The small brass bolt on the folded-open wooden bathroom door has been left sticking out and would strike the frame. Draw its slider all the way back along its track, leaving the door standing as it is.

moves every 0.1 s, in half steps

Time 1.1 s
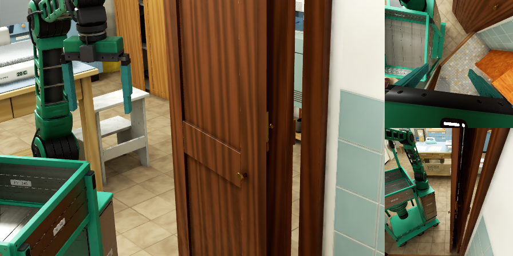C522 R441632608501600500597499476128e396592690

R498500496500500500488
R511502499503502500500
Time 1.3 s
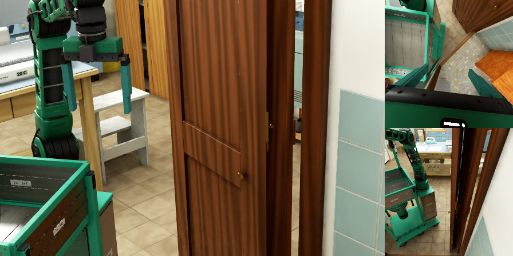C522 R441632608501600500597499476128e396592690

R528506501505508497476
R549514505510514495500
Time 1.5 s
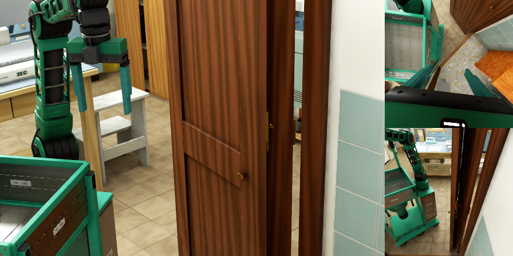C522 R445633609502600502596499472104e397592688

R566518510512520495489
R583522514517524496500
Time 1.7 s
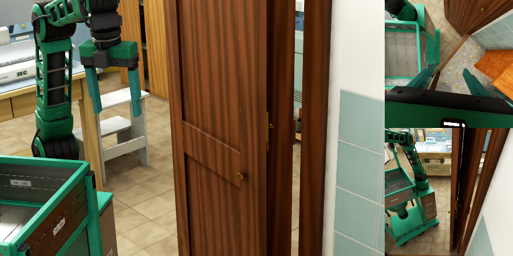C522 R453635610504600507593499464093e400593685

R598526519521528494488
R608530523522530496500
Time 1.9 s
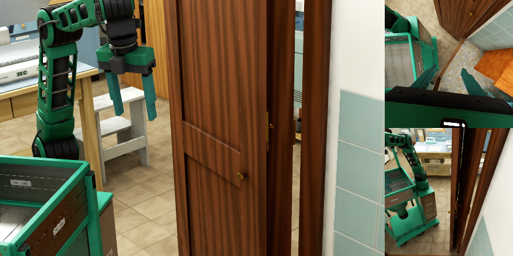C522 R464638613507599515589500454081e405596680

R605528529521530497488
R607528530523530499500
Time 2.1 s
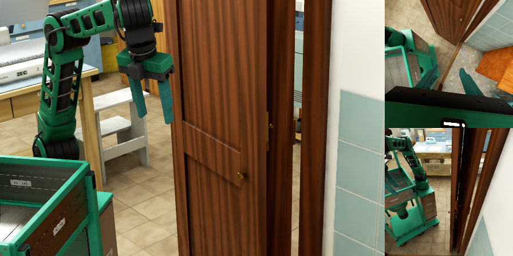C522 R476642617510597521583504444069e411599675

R603526532524530500488
R600526532524530503500
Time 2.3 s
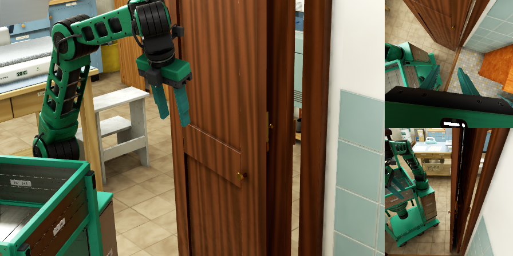C522 R487645620512595529576510435057e417602670

R600526537523528504488
R603528540524528506500e548530478
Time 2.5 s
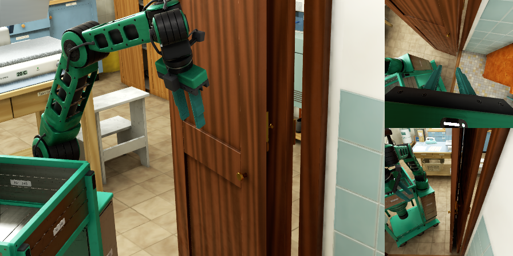C522 R499648625514593535568517429045e424607666

R600528540525528508489e538530475
R595526541523526510500e538532478
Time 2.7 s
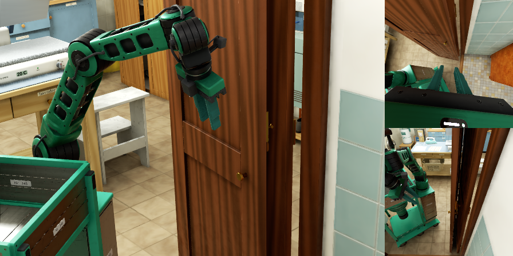C522 R509651630514590542559526424034e429611661

R596526545523526510495e544534483
R595526546523526513500e547538486
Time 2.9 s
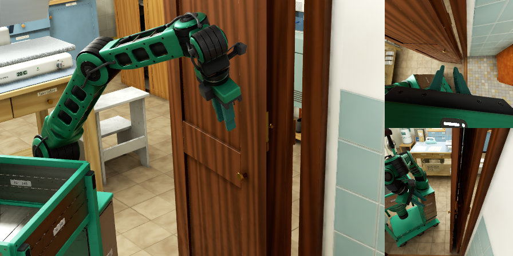C522 R519654635514587548550535421029e435616658

R594526551522526514500e550540488
R593528555524526515500e553542494
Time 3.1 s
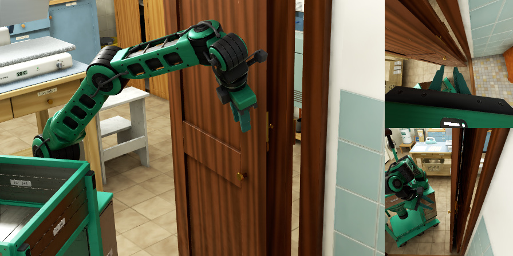C522 R530658641514583553540545420029e441622655

R586526557522524517500e554544499
R588530564523524520500e557548502
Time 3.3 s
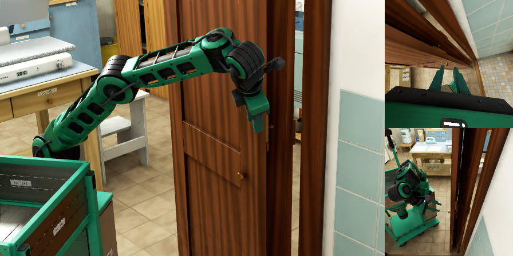C522 R539661648513580559529554421029e447628654

R584528568524524521500e560548513
R574528570523522523500e555542516
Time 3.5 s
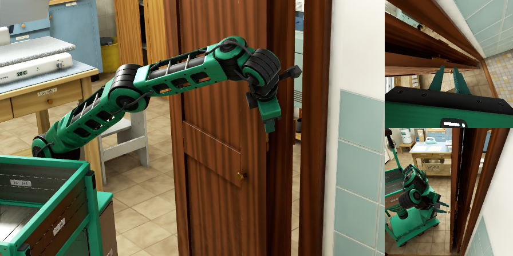C522 R548664656511575565517563424029e454635654

R569532579521520524500e547536520
R550526576518518521500
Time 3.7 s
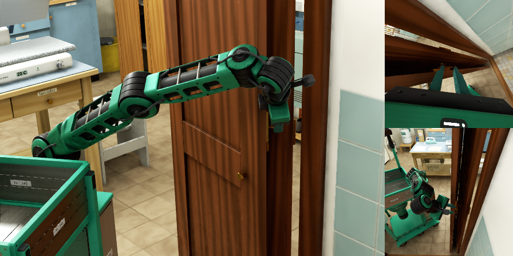C522 R554668665509572569506569428029e460640655

R536522569517516520500
R517514547511510515500
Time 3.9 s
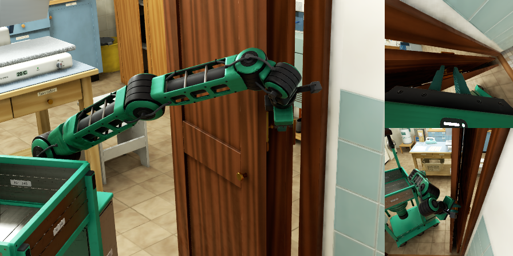C522 R557670672508568573497573432029e463643657

R510508528506506508500
R505502512505504504500
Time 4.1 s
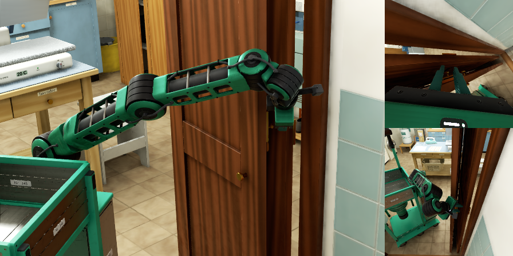C522 R558671675507567574494574433029e464643657

R502500501
hold
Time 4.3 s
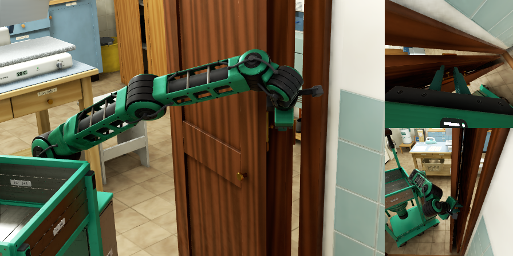C522 R558672676507567574493575434029e463643657

hold
hold
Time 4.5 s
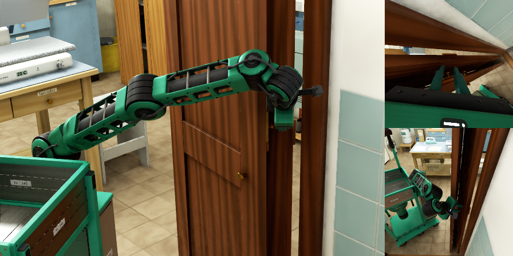C522 R558671676508567574493575434029e463643657

hold
R501498496
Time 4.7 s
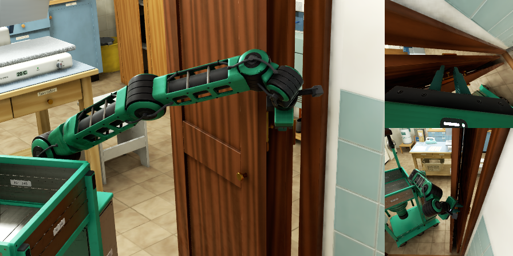C522 R558671676508567574493574434029e463643657

R502496494
R502496494
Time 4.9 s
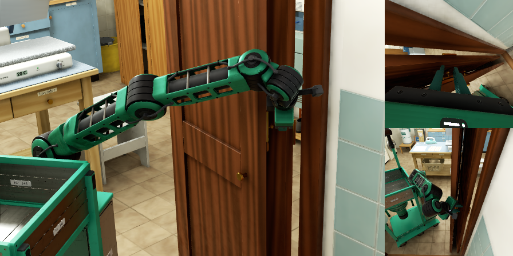C522 R558671675508567574493574434029e464643657

hold
hold
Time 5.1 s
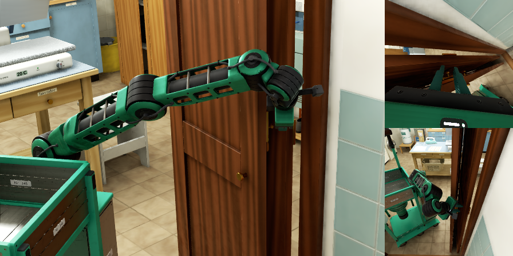C522 R558671675508567574493574434029e464643657

R494510513506492500500
R485520529508484499500
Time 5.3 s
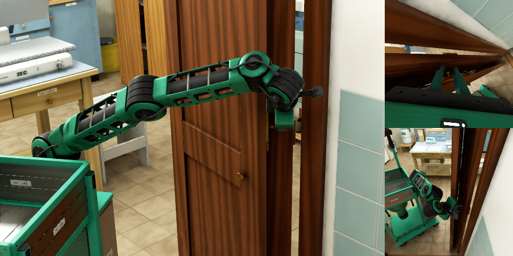C522 R557673677505565576496576435029e464643657

R481526537510482501500
R481524537511482499500
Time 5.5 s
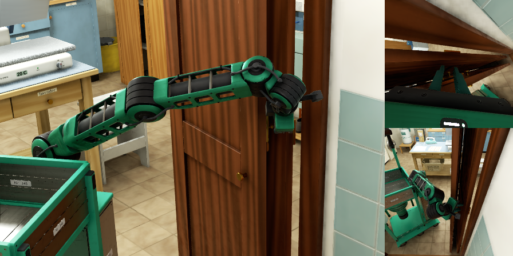C522 R555675681501563578499578437029e463644656

R486522528510486501500
R492512515507492501500
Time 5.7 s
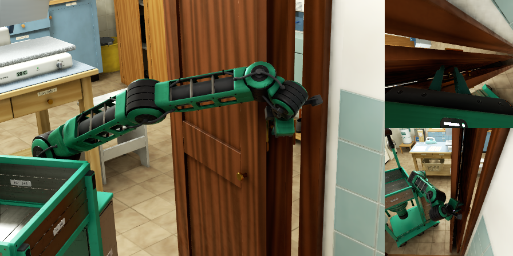C522 R554678685496559580503580441029e463645654

R496504505503496500500
hold
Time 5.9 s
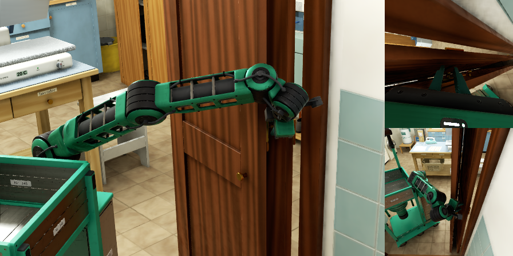C522 R553679685495559581504581441029e463646654

hold
R503498497500500500471
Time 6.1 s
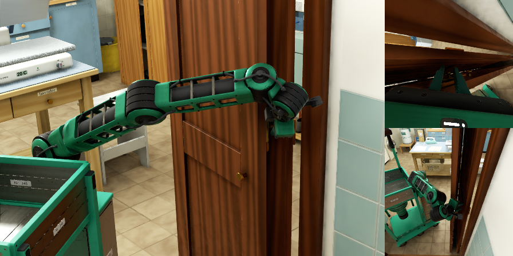C522 R553679685495559581504581441029e463646654

hold
hold
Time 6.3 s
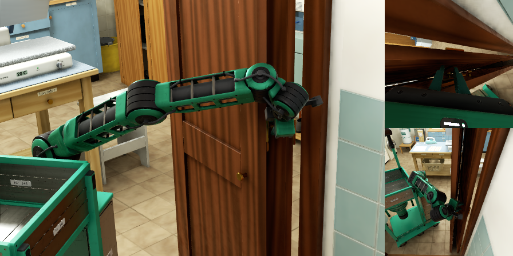C522 R553678685495559581504581441029e463646654

R500500497
hold
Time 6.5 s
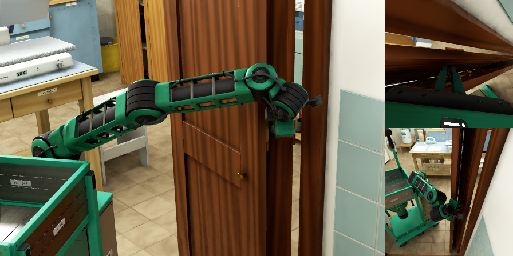C522 R553679685495559581504581441014e463646654

hold
R501498498
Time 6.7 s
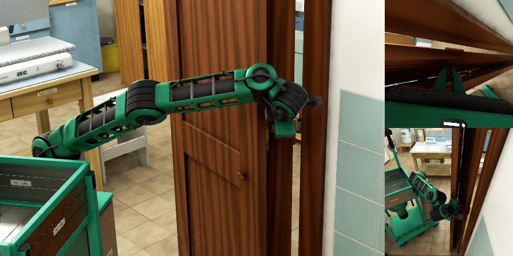C522 R553679685495559581504581441014e463646654

R500490497
R500480497
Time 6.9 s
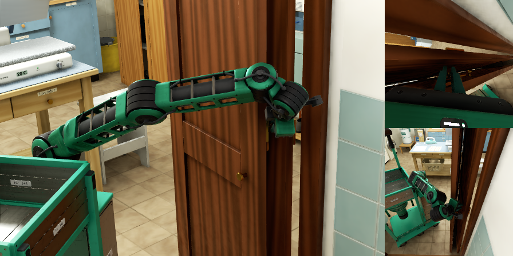C522 R553677685495559580504581441014e463646654

R500470497
R501468498
